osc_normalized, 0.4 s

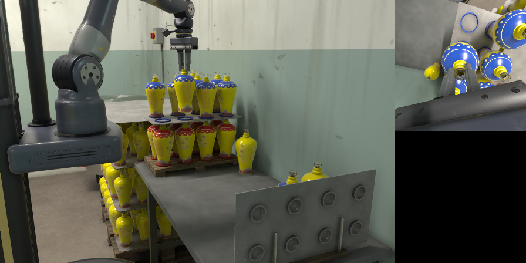R 476 263 432, -1 -1 -100, -53 85 0, 20. Base. Camera 25 -1059 504, 35 91 -23, 93 -36 -1

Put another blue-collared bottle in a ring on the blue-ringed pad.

[0.016, 0.056, -0.087, 0.000, -0.012, 0.018, 1.00, 0.000, 0.000, 0.000]
